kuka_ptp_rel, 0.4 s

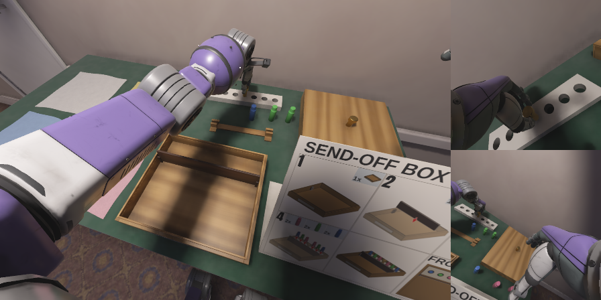R joints 113 55 -42 126 -103 111 -122, 447 -208 1143, 0 0 -100, 100 0 0, 96, tips 15 -12 123, 21 106 124, 4 106 125, -13 107 122. L joints 97 2 -32 27 19 -55 19, 760 134 842, 0 0 -100, -100 -6 0, 21, tips 15 -26 125, 24 -63 126, 6 -61 125, -10 -43 56. Torso joints 395. Base. Head 18 55. Camera 167 22 1264, 54 18 -82, 31 -95 0

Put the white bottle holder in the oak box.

L: PTP_REL {A1 0.21, A2 -0.14, A3 0.04, A4 -0.67, A5 0.06, A6 0.38, A7 -0.18}
L: GRIP(28.7)
L: SET_thumb({thumb_x 0.2, thumb_y 3.9, thumb_z 0.2})
L: SET_index({index_x -0.8, index_y -3.8, index_z 0.1})
L: SET_middle({middle_x 0.0, middle_y -4.4, middle_z 0.0})
